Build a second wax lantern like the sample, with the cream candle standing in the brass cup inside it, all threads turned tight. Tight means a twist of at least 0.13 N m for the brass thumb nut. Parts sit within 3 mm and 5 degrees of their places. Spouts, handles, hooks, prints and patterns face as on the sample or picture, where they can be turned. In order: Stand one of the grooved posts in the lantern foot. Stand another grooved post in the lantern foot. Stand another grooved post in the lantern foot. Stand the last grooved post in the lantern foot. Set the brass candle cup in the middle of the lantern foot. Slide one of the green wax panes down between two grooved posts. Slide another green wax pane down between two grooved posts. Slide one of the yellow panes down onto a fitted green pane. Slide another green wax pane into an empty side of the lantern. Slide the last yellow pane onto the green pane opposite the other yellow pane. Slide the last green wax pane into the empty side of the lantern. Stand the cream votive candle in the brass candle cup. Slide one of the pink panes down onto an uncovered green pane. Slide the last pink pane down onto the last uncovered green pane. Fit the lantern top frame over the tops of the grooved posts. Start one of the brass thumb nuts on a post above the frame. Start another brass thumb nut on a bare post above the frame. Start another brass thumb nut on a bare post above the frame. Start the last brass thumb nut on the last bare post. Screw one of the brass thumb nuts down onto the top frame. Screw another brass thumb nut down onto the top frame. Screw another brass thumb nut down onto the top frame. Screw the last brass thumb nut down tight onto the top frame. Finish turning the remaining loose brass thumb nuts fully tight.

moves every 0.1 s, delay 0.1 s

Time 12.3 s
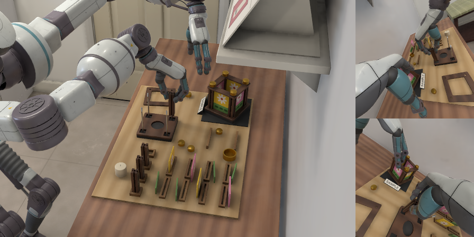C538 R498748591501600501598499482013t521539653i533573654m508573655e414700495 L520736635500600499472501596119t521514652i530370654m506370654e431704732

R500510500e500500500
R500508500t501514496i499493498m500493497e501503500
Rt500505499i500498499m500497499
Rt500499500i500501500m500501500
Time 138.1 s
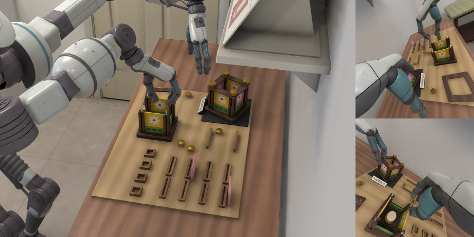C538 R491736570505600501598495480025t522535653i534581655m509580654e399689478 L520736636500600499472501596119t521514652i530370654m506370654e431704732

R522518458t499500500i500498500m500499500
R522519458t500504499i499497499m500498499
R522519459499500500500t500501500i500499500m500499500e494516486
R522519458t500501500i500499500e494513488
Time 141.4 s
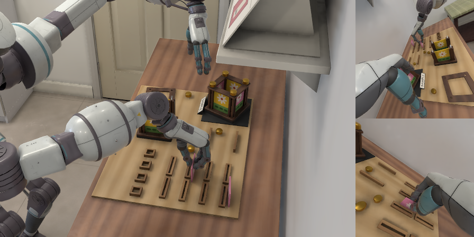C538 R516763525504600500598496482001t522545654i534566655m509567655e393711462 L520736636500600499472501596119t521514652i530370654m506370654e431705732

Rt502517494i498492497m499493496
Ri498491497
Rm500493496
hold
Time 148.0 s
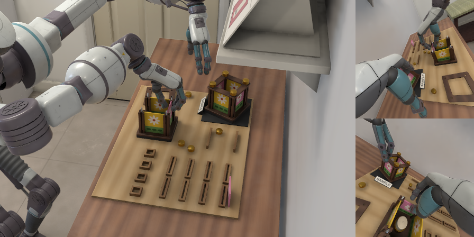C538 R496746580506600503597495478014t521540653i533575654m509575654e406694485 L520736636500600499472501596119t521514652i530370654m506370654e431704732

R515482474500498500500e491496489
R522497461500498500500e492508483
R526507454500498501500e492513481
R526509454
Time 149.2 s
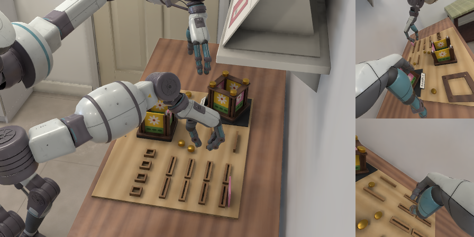C538 R525748529504600502599496487016t521539653i533577655m509576654e399704470 L520736635500600499472501596119t521514652i530370654m506370654e431704732

R526512456e503515499
R526509456500499499500e504512501
R523509459500498500500
R521507463
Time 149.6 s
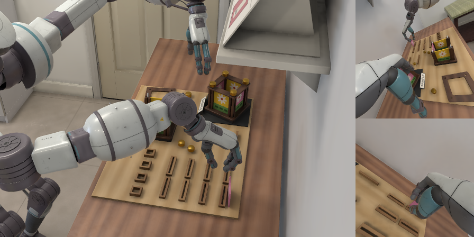C538 R536753510504600502599496489016t521539653i533577655m509576654e401710470 L521736636500600499472501596119t521514652i530370654m506370654e432705732

R516507473499499499500
R510504483
R504501493
R501499498
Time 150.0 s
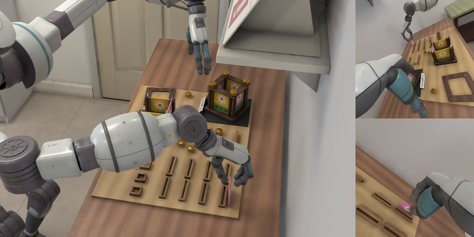C538 R542755500504600501599496491016t521539653i533577655m509576654e403714472 L521736635500600499472501596119t521514652i530370654m506370654e432705732

hold
hold
R499506501
R499511502
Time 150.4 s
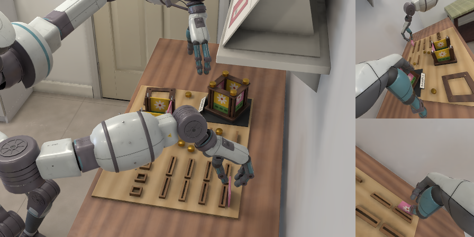C538 R542755500505600501599496490016t521539653i533577655m509576654e403714472 L520736636500600499472501596119t521514652i530370654m506370654e432705732

R499512501
R500511500
R500511499e498502498
R500510500
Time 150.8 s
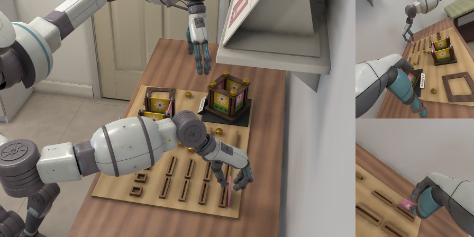C538 R542760500505600501599496490016t521539653i533577655m509576654e403717471 L520736635500600499472501596119t521514652i530370654m506370654e432705732

R500505500
hold
hold
Rt500501500i500498500m500499500
Rt500505500i500495500m500496500
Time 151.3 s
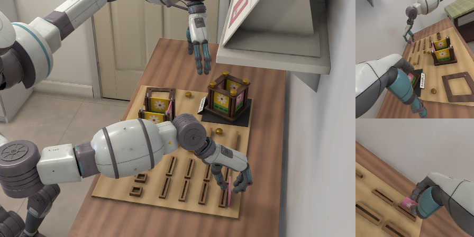C538 R542762500505600501599496490016t521539653i533576655m509576654e403717471 L520736636500600499472501596119t521514652i530370654m506370654e432705732

Rm500496500
Rt500504500i500495500m500495500
Rt500504500i500495500m500495500
Ri500495500m500495500
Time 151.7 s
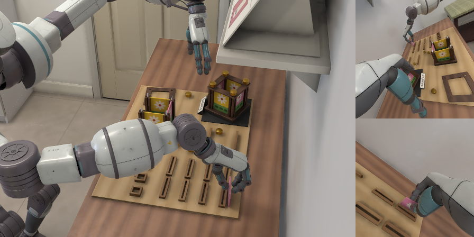C538 R542762500505600501599496490006t521545653i533571655m509571654e403717471 L520736636500600499472501596119t521514652i530370654m506370654e432705732

Rt500504500i500494500m500495500
Rt500502499i500498499m500499499
Rt501509497i499496498m500497498
Rt502516494i498494497m499495496
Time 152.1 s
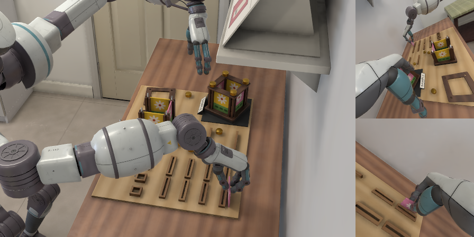C538 R542762500505600501599496490001t521546653i534567655m509568654e403717471 L520736636500600499472501596119t521514652i530370654m506370654e432705732

Rt502517494i498493497m499493496
Ri498492497m499493497
hold
hold
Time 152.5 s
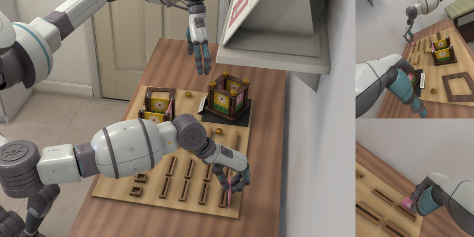C538 R542762500505600501599496490000t521548652i533567654m508567654e403717471 L520736636500600499472501596119t521514652i530370654m506370654e432705732

R500492500i499492497
R498484502
R491476511
R483474521499501500500
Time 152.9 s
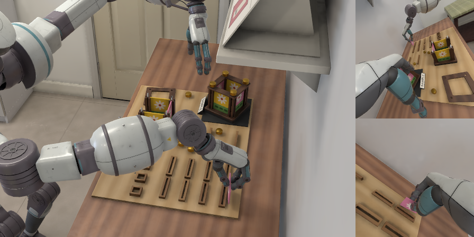C538 R541758501505600501599495490000t521548652i534567654m508567654e403716471 L520736635500600499472501596119t521514652i530370654m506370654e432705732

R475475531e489479492
R470480538500502500500e489480492
R468484541e490481494
R468483541501501501500e491482496
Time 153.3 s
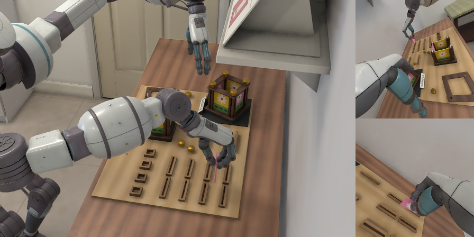C538 R530748515506600500599494488000t521548652i534567654m508567654e398708468 L520736636500600499472501596119t521514652i530370654m506370654e432705732

R468484541501501501500e494483499
R468483541e495482501
R468482541500501501500e496482503
R468484541500502501500e499483506
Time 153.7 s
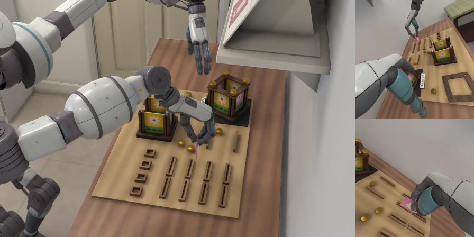C538 R516741532506600500599494487000t521548652i534567654m508567654e395700467 L520736635500600499472501596119t521514652i530370654m506370654e432705732

R468483541501502501500e499482507
R468483541e500481509
R468484541500501501500e501481511
R468483542500501501500e502480513
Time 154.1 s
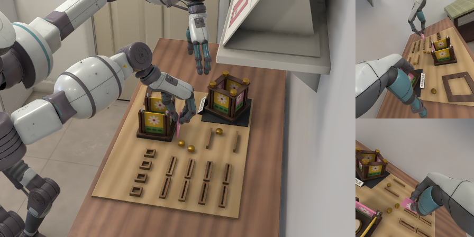C538 R502734550506600501599495484000t521548652i534567654m508567654e394693469 L520736635500600499472501596119t521514652i530370654m506370654e432705732

R468483542501501501500e503480515
R468483541501501501500e503480516
R468484540500502501500e504480518
R468485541e504479520
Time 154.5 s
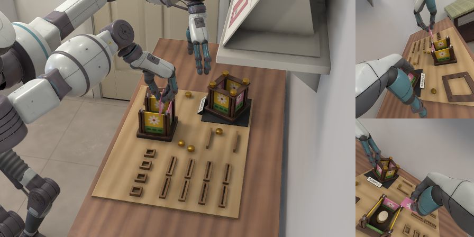C538 R488727567505600501598495482000t521548652i534567654m508567654e394684475 L520736636500600499472501596119t521514652i530370654m506370654e432705732

R469494540500501501500
R471506537500502501500
R482518523
R492525510e506505504
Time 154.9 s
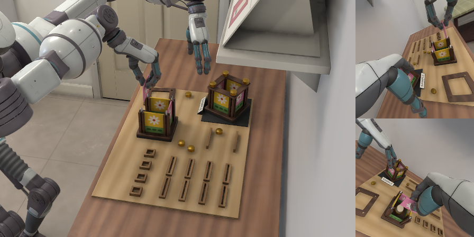C538 R475726584505600500598495479000t521548652i534567654m508567654e397678483 L520736636500600499472501596119t521514652i530370654m506370654e432705732

R499518501501501501500
R500506500
R500500500500500500500
hold
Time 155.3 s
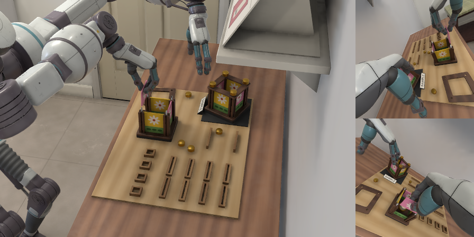C538 R475732585505600501598496478000t521548652i534567654m508567654e398679484 L520736635500600499472501596119t521514652i530370654m506370654e432705732

R500501500501500500500
R500504498503501498500
R499506497506501497500
R499507497505501497500
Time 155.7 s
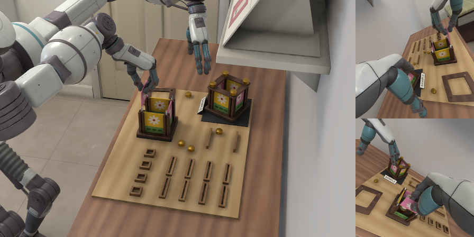C538 R475733585507600503597494478000t521548652i534567654m508567654e398680483 L520736636500600499472501596119t521514652i530370654m506370654e432705732

R499506497503500498500
R499505500
R500505500501500500500
R500504499
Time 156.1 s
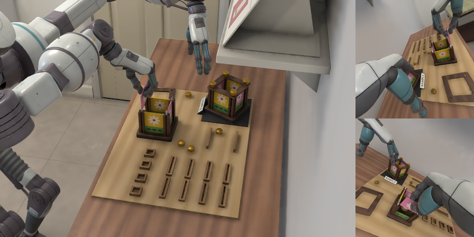C538 R474735584509599508597493477000t521548652i534567654m508567654e397683479 L520736635500600499472501596119t521514652i530370654m506370654e432705732

R500503498
R500502498
R500502499
R500503500498500501500
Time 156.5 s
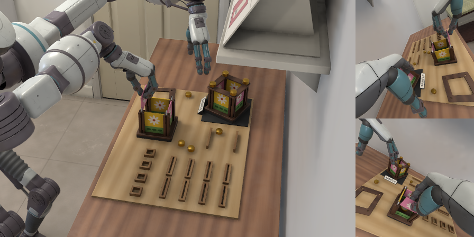C538 R474737583509599508597493477000t521548652i534567654m508567654e397685479 L520736635500600499472501596119t521514652i530370654m506370654e432705732

R500505502497500501500
R501506505495500501500
R501505506493500501500
R501503504495500501500
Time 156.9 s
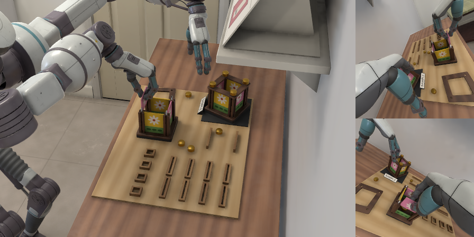C538 R475739584508600503597493477000t521548652i534567654m508567654e399684481 L520736635500600499472501596119t521514652i530370654m506370654e432705732

hold
hold
hold
R500509500e500500500
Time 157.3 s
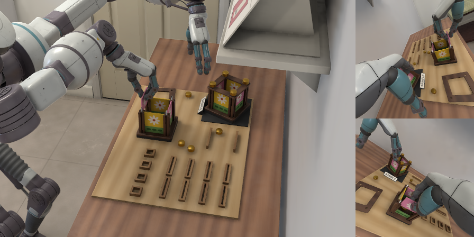C538 R475739585507600500597493478000t521548652i534566654m508567654e400683484 L520736635500600499472501596119t521514652i530370654m506370654e432705732

R500518501
R500523501
R500524500
R500519499
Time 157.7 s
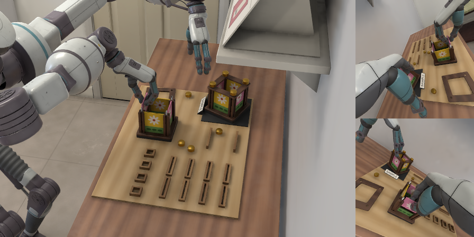C538 R475747585507600500597493478000t521548652i534567654m508567654e401685484 L520736636500600499472501596119t521514652i530370654m506370654e432705732

R500511500t502512496i498494497m500495497
R499505500t500504499i499498499m500498499
Rt500499500i500501500m500501500
R500500500
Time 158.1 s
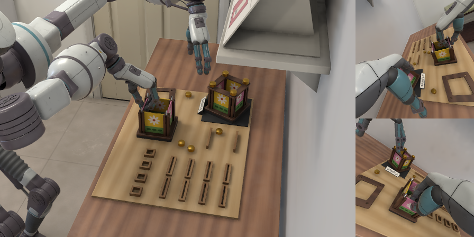C538 R475751585507600500597493478000t521547653i533567654m509568654e403688483 L520736636500600499472501596119t521514652i530370654m506370654e432705732

Rt500499500i500501500m500501500
Rt500499500i500501500m500501500
Rt500497500i500503500m500503500
Rt500496500i500503500m500504500
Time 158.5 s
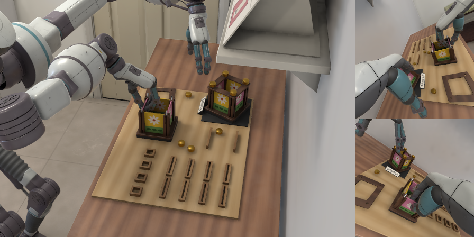C538 R475751585507600500597493478004t521545653i533569654m509570654e403688483 L520736635500600499472501596119t521514652i530370654m506370654e432705732

Rt500497500i500504500
Rt500499500i500503500m500502500
hold
Ri500501500m500501500
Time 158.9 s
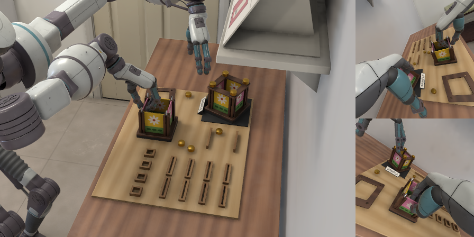C538 R475751585507600500597493478011t521542653i533573654m509573654e403688483 L520736636500600499472501596119t521514652i530370654m506370654e432705732

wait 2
Lm500501500
Li497500500m500518500
Li495500500m500549485
Li493500499m502565457
Lm503550444
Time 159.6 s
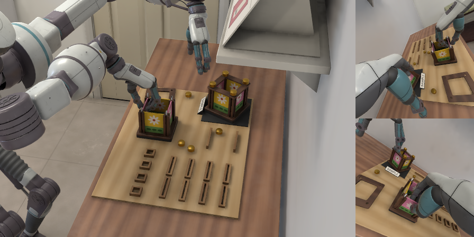C538 R475751585507600500597493478011t521542653i533574654m509574654e403688483 L520736636500600499472501596110t521514652i527371653m506395652e432705732

Lm503523458
Li499500500
hold
hold
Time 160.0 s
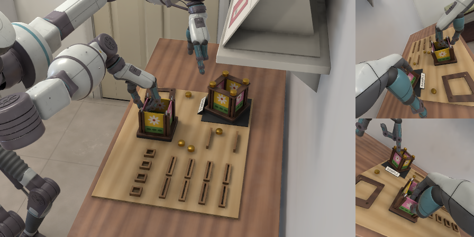C538 R475751585507600500597493477011t521542653i533574654m509574654e403688483 L520736636500600499472501596086t521514652i522370653m509446595e432705732

R500491500e497492501 L494505497500502500500t500498501i499509502
R500481499500499500500 L488510495500503500500t500495501i500512502
R498475493500496500500 L485512494501504500500t500492501i500513501
R495475483500493501500 L484513493501504500500t500490501i500511500
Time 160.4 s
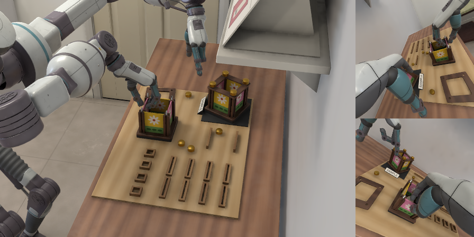C538 R475747585507600500597493478011t521542653i533574654m509574654e402685483 L518738634500600499474501596079t522512652i521379655m509446594e431707733

R492482468500491501500e474500467 L484514491501504501500t500489501i500510500
R489491457500490502500e467507457 L484514491500504501500i500510498
R487497451500489502500e463514453 L484514492500504500500i500510493
R487498451500489502500e462517455 L484514493501505500500t499498498i501510487
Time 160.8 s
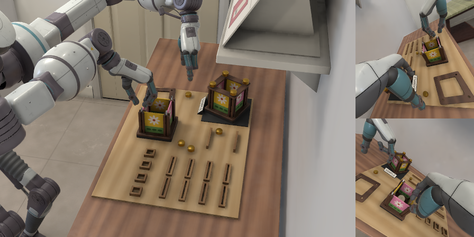C538 R471740573506600500599494490011t521542653i533574654m509574654e391686471 L511744631499600500480500598058t522498655i522394654m509446594e431711734

R487497452500490502500e461518458 L484513493501505500500t500494499i503509484
R487497452500490502500e460517462 L484513493501504501500t500491499i503508488
R488497452500490502500e460517466 L484514493500504501500t500492498i502508495
R488496452501490502500e459516469 L484513492500505500500t500491492i500503499
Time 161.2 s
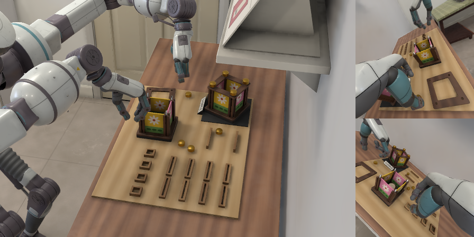C538 R466739552503600501600497506011t521542653i533574654m509574654e375693452 L504750628499600501486499599045t522492653i525408636m509446594e430716735

R488497453501490502500e461517473 L484514493501505500500t502489484i500504500
R489496456500490502500e465515478 L484513492501504500500t502489483
R491498467500493501500 L484514493501504501500t501490489
R494499479500495501500 L484514493501504501500t500497499
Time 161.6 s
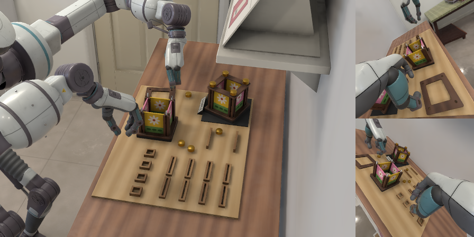C538 R460737532501600502598499522011t521542653i533574654m509574654e358700440 L497756625500600502493498600027t523477638i525414635m509446594e430720736

R498500490 L485514493500504500500t500498502i501506498m500500498
R500500497 L484514493500505500500t500503500i500501500m500500499
L484514493500505501500t501500497i500499500
L484514493501504501500t501499497
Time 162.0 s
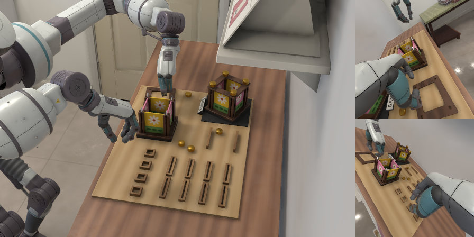C538 R459737526500600502597499526011t521542653i533574654m509574654e353703438 L491762622500600503499497600022t523474636i526417634m509446592e430723737

L485513493501504500500t501497498
L487511494500503500500t500497499i500501500
L492506497500502500500t500492498i501508497m500500498
Lt500499500i500499500m500500501
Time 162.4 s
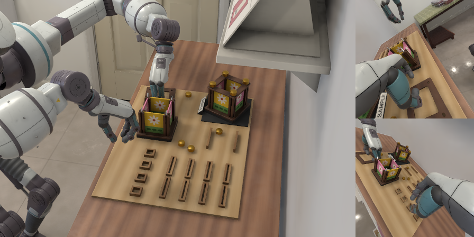C538 R459737526500600502597500526011t521542653i533574654m509574654e353703438 L484768619500600504505496600021t524472633i525415635m509446592e430725737

L500500500t500500501
Lt500501501
hold
hold
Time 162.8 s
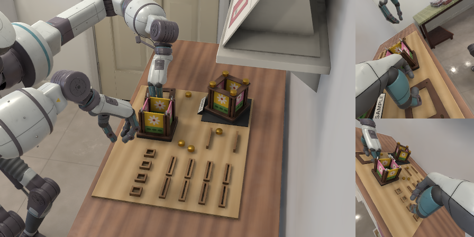C538 R459737526500600502597500526011t521542653i533574654m509574654e354703438 L484769619500600504506496600019t524469633i525415635m509446593e430725737

L502506501500500501500
L504512501501500501500
L503514501
L501513500
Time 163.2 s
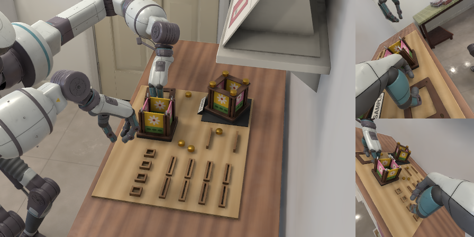C538 R459737526500600502597500526011t521542653i533574654m509574654e353703438 L484771619499600505506496600018t524469633i525414635m509446593e430724736

L500514500
L500512500
L499508500
hold
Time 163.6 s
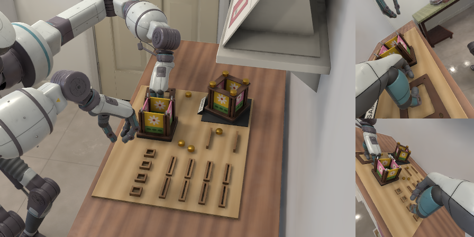C538 R459737526500600502597500526011t521542653i533574654m509574654e354703438 L485776619499600505506495600018t524469633i526415634m509446593e430725737

hold
L500503501t500497500i500502502
Lt500495500i500503502
hold
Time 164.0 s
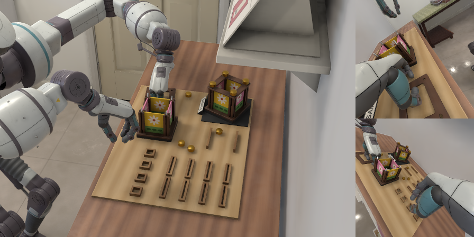C538 R459737526500600502597500526011t521542653i533574654m509574654e353703438 L485777619499600504505496600017t524468633i526415634m509446593e430725737

Li500504501
Li500504501
Lt499499500
Lt499498500i500503501
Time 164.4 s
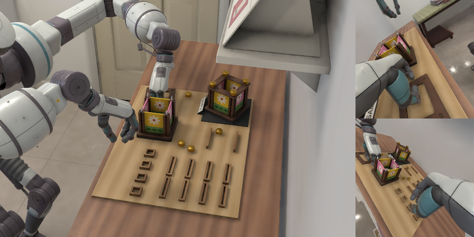C538 R459737526500600502597500526011t521542653i533574654m509574654e353703438 L485776619499600504505496600010t524464633i526420634m509446593e430725737

Lt500497500i500504501
Lt500497500
Lt500497500i500504501
Lt500501499i500500501m500500499
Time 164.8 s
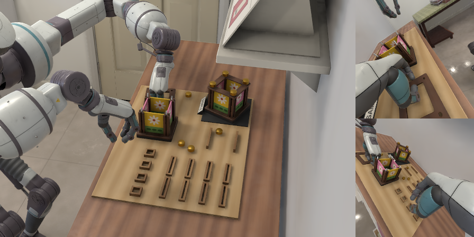C538 R459737526500600502597500526011t521542653i533574654m509574654e353703438 L485776619499600504505496600006t524461634i526424635m509446593e430725737

Lt500499498i500502499m500500497
Lt501498499m500501496
Lt501497500i501503500m500500496
Lt501496500m500500496
Lt501496499i501504499m500500496
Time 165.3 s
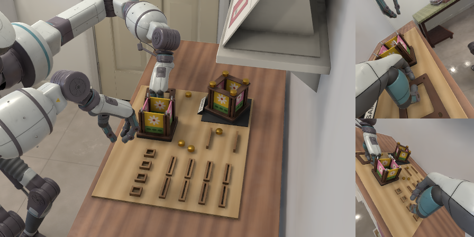C538 R459737526500600502597500526011t521542653i533574654m509574654e354703438 L485776619499600504505496600006t524461633i527424634m509446589e430725737

Lm500500496
L500502501m500500496
L500498501m500500496
L500493500
